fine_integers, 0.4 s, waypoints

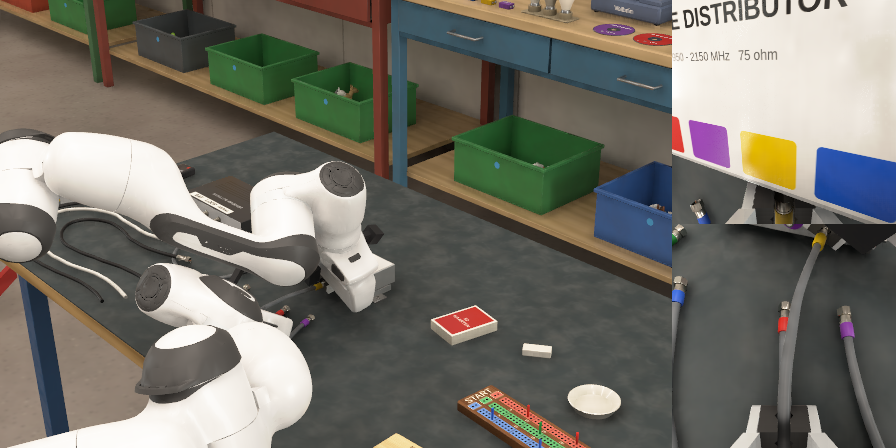R 655 125 36, 69 40 -60, 50 -86 0, 6. L 818 173 39, 12 46 -88, 19 -88 -44, 11. Camera 49 -1336 968, 42 80 -44, 88 -48 -3
65504,12540,3573,-25323,-6796,-12566,632,81775,17296,3909,-26517,-2112,-2159,1052

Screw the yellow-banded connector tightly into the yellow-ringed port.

65561,12627,3567,-25322,-6717,-12644,359,81759,17308,3713,-26511,-2100,-2155,2152
